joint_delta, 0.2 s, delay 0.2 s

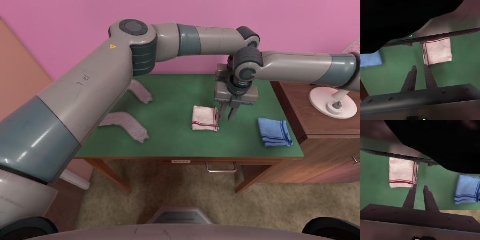R joints 83 42 -92 122 78 -87 88, 517 -183 180, 5 -1 -100, -15 -99 0, 24. L joints 90 -14 -102 59 98 -81 -117, 605 -197 178, -5 1 -100, 15 99 0, 24. Torso joints 687. Base. Head 0 54. Camera 129 -2 707, 58 0 -82, 0 -100 0

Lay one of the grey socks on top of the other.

L501529501528495502500500 B500500500
